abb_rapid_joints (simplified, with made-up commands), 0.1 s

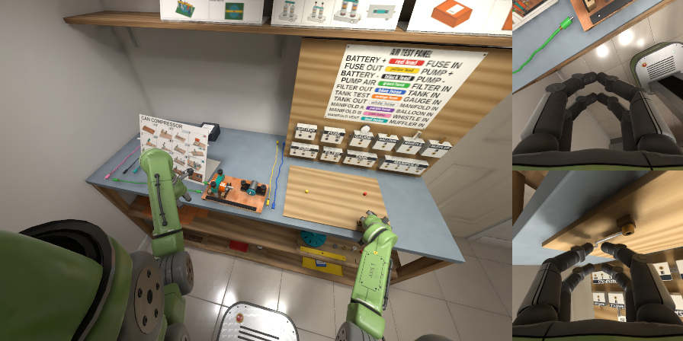R joints 19 -25 52 67 155 53 98, 572 -404 47, 66 -37 -65, 56 82 10, 10, tips 18 -13 147, 18 13 147, -18 13 147, -18 -13 147. L joints 31 -23 74 68 61 -149 90, 425 402 149, 10 6 -99, -50 -86 -10, 0, tips 18 5 146, 18 -8 145, -18 -7 146, -18 6 146. Torso joints 783. Base. Camera 107 19 769, 65 15 -74, 23 -97 0
T_ROB_R: MoveAbsJ [19.3,-25.1,52.3,66.9,155.1,53.2,98.0], v10, fine, tool0;
T_ROB_R: g_MoveTo 10.2;
T_ROB_R: Set_thumb [18.0,-13.3,146.6];
T_ROB_R: Set_index [18.4,12.9,146.5];
T_ROB_R: Set_middle [-18.4,13.2,146.7];
T_ROB_R: Set_ring [-18.4,-13.2,146.5];
T_ROB_L: MoveAbsJ [30.6,-22.8,74.4,68.3,60.9,-148.9,90.3], v10, fine, tool0;
T_ROB_L: g_MoveTo 0.0;
T_ROB_L: Set_thumb [18.0,5.0,145.6];
T_ROB_L: Set_index [18.4,-8.0,145.2];
T_ROB_L: Set_middle [-18.4,-6.8,145.6];
T_ROB_L: Set_ring [-18.4,6.3,145.9];
Set_torso [783.0];
Set_base [0.0,0.0,0.0];

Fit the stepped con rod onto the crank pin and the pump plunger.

T_ROB_R: MoveAbsJ [19.4,-23.2,50.7,65.4,155.5,50.7,98.9], v100, fine, tool0;
T_ROB_R: g_MoveTo 10.1;
T_ROB_R: Set_thumb [18.0,-14.1,146.4];
T_ROB_R: Set_index [18.4,12.8,146.5];
T_ROB_R: Set_middle [-18.4,13.9,146.8];
T_ROB_L: MoveAbsJ [30.7,-23.0,74.4,68.5,61.0,-148.9,90.2], v20, fine, tool0;
T_ROB_L: Set_thumb [18.0,2.5,144.6];
T_ROB_L: Set_index [18.4,-5.0,144.2];
T_ROB_L: Set_middle [-18.4,-2.9,144.2];
T_ROB_L: Set_ring [-18.4,2.9,144.2];
Set_base [-0.1,-0.1,0.0];
